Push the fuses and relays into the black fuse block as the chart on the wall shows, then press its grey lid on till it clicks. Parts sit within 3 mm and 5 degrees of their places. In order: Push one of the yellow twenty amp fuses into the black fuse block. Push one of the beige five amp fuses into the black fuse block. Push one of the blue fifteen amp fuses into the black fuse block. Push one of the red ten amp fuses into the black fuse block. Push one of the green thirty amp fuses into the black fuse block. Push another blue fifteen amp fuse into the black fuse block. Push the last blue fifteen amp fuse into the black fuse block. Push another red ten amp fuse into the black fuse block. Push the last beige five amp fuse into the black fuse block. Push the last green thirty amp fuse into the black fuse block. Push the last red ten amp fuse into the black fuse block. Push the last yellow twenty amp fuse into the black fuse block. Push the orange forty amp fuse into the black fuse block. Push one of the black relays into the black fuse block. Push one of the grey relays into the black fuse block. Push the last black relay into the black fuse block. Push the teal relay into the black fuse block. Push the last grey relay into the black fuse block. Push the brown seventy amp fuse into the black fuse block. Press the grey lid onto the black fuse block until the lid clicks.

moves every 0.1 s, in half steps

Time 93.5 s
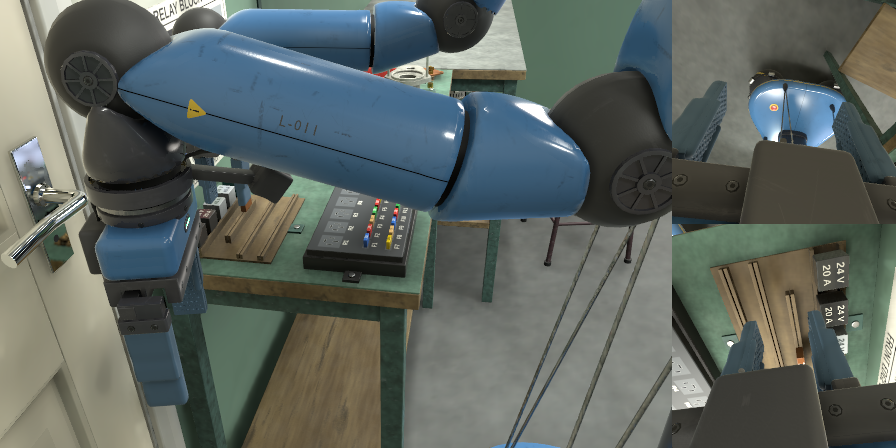C530 R451601443501600500402501520041e533537445 L463580342500600500494500600094e541538339

R418526474
R442546481
R469552491
R489542498
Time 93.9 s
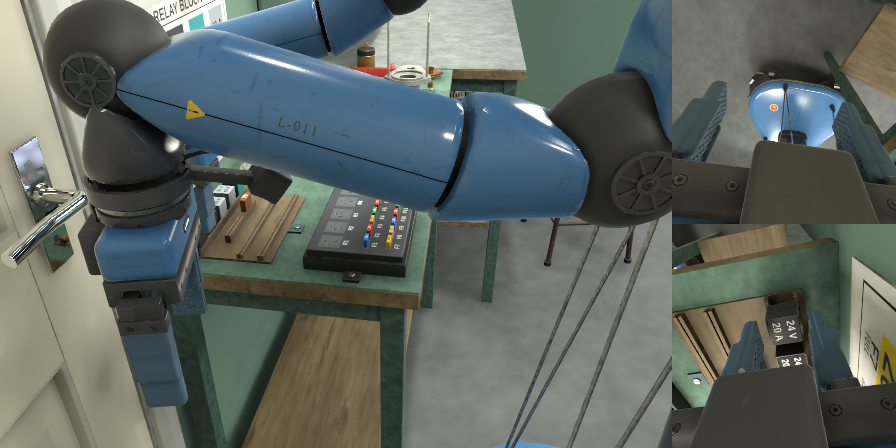C530 R440610439501600500402501520041e515524442 L463580341500600500494500600094e541538339

R500528500
hold
hold
hold
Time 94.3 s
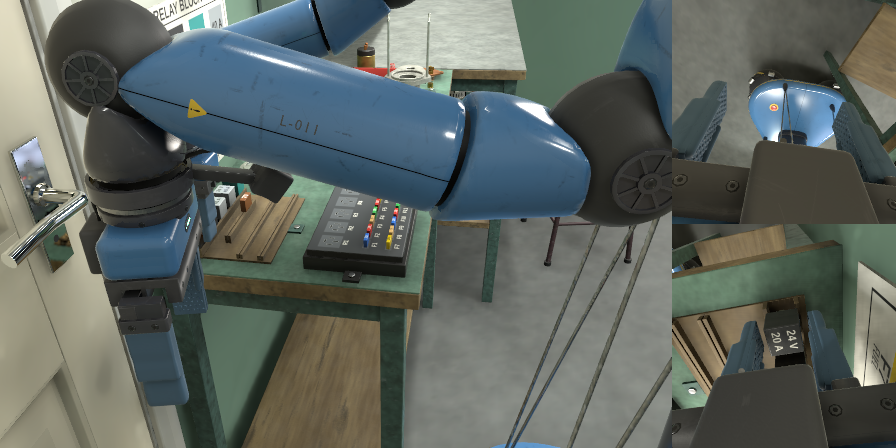C530 R440612439500600500402500520041e513522442 L463580342500600500494500600094e541538339

hold
R502500501500500500460
hold
R500500500
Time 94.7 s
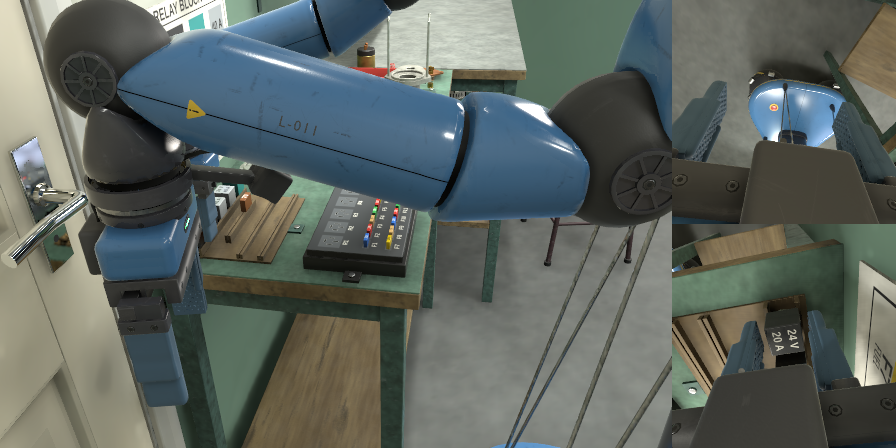C530 R440612439500600500402500520041e514523442 L463580341500600500494500600094e541538339

R500500500
hold
hold
hold
hold
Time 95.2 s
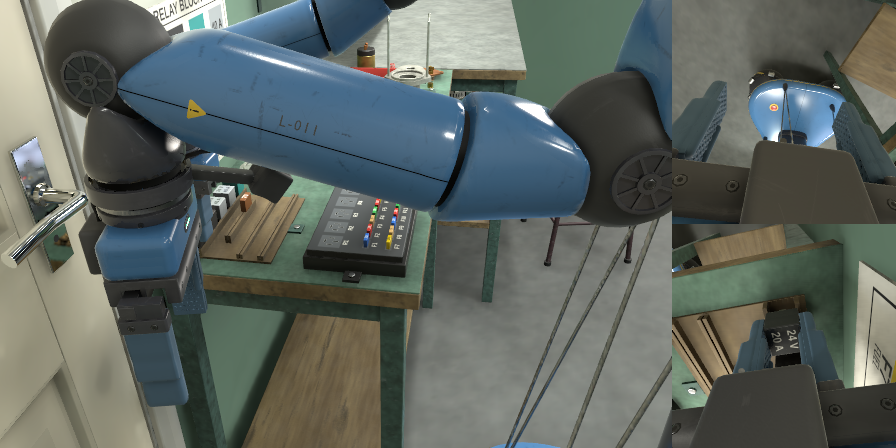C530 R440612439500600500402500520027e514522442 L463580341500600500494500600094e541538339

R500488500
R500468500
R514456497
R541460492
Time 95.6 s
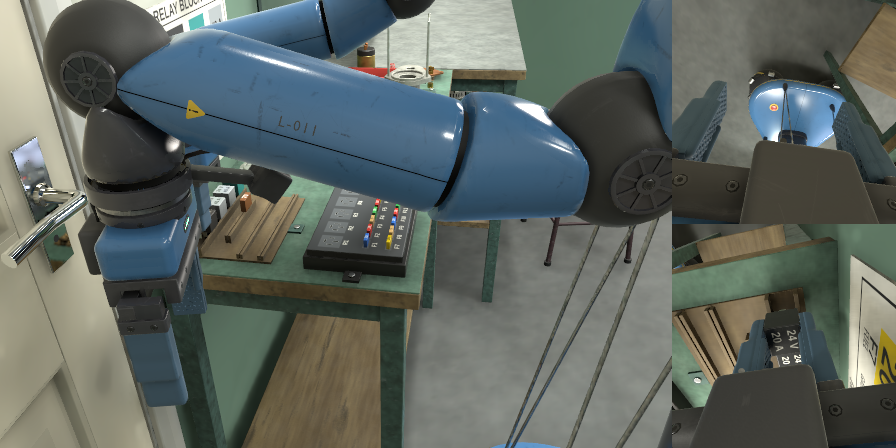C530 R441607439500600500402500520027e518527442 L463580342500600500494500600094e541538339

R565466489
R585478486
R597492484
R601500483
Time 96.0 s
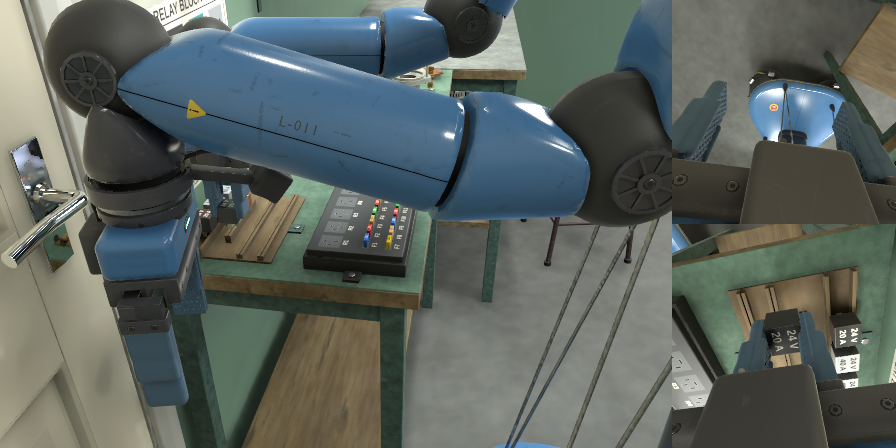C530 R458602436499600500402499520027e538539442 L463580341500600500494500600094e541538339

R601502483
R600502481
R598502481
R589502484
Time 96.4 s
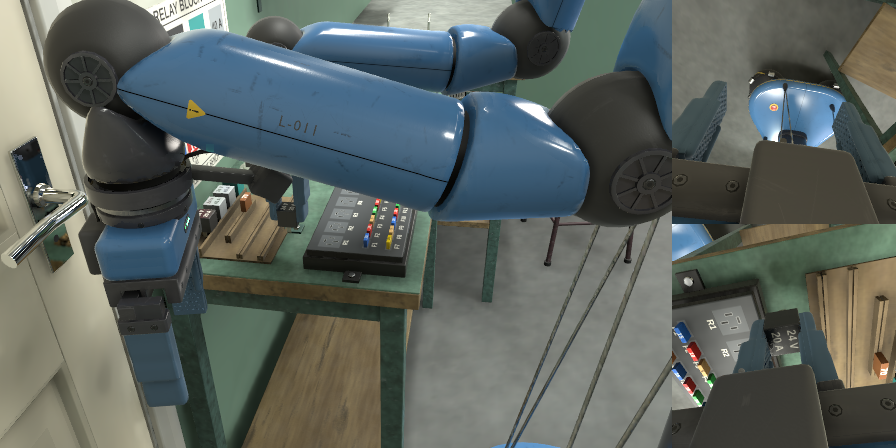C530 R479602432499600500402499520027e559546443 L463580341500600500494500600094e541538339

R575506487
R548514493
R522520497
R506514499
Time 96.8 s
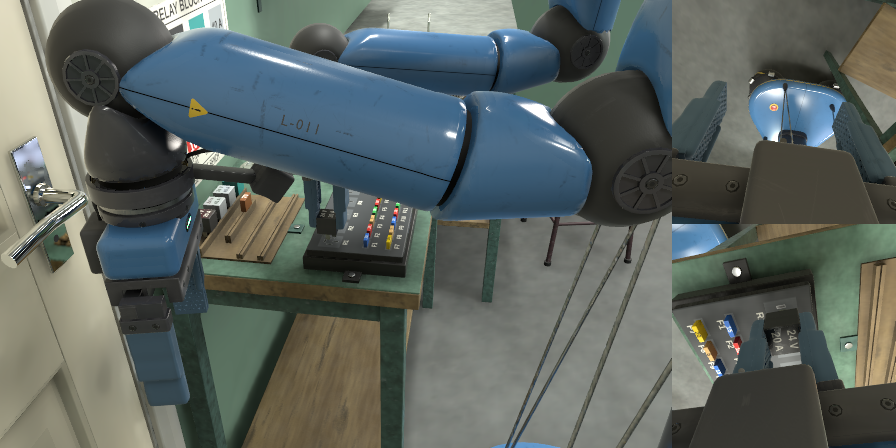C530 R491604430500600500402500520027e570548444 L463580342500600500494500600094e541538339

hold
R500500500
hold
hold
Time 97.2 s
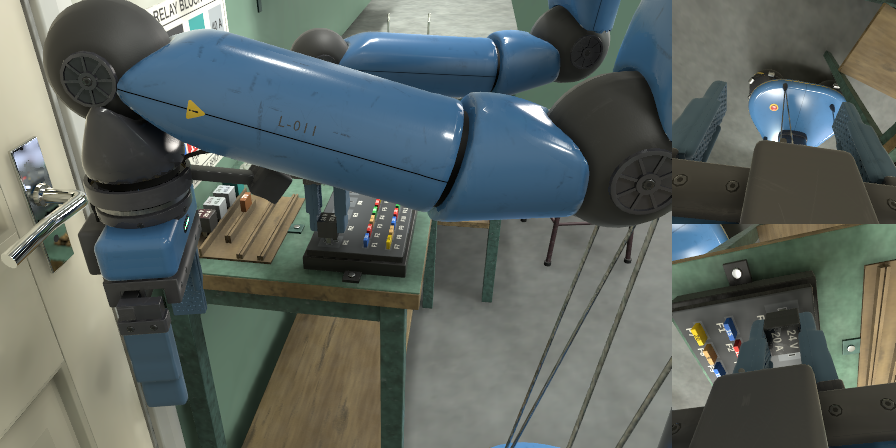C530 R491605430500600500402500520027e570548444 L463580342500600500494500600094e541538339

hold
R500508500
R500520500
R500526500
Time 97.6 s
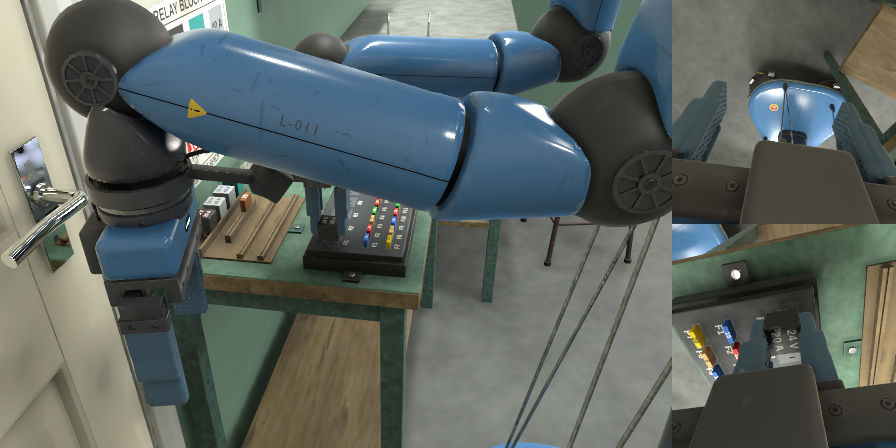C530 R491606430500600500402500520027e570548444 L463580342500600500494500600094e541538339

R500528498
R500516498
R500498498500500500500
R500496498
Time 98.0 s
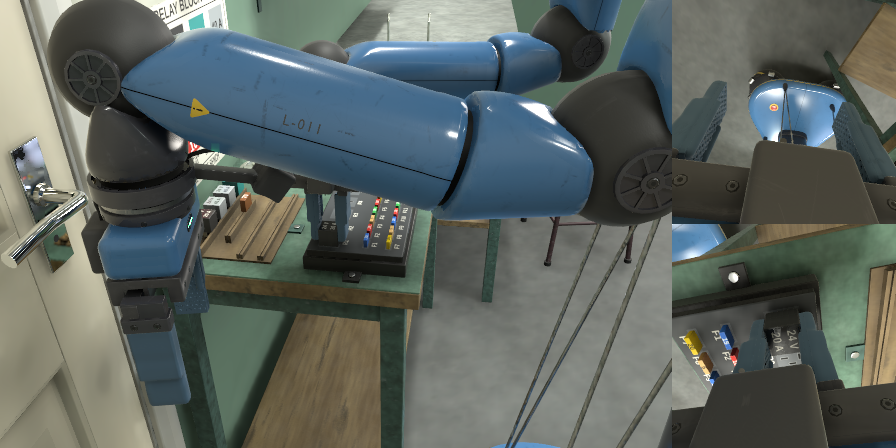C530 R491609430500600500402500520027e570548444 L463580342500600500494500600094e541538339

hold
hold
hold
R502498500
